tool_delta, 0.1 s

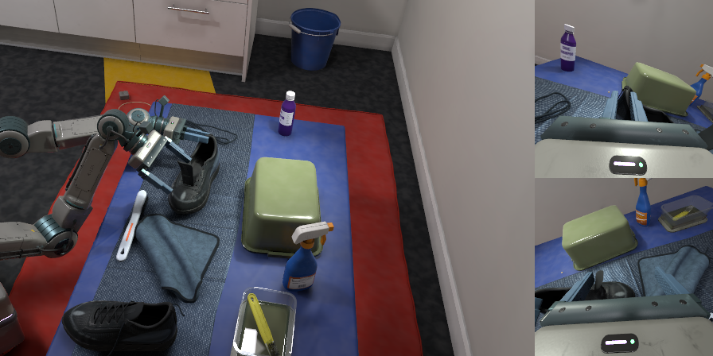R -145 968 1055, 80 56 -20, -31 11 -95, 110. L -89 1023 1290, 99 11 -9, -6 -25 -97, 20. Camera 1132, 7 67 74, 99 -10 0

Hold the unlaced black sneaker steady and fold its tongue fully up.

R500493492498500500500 L497497499500499500497
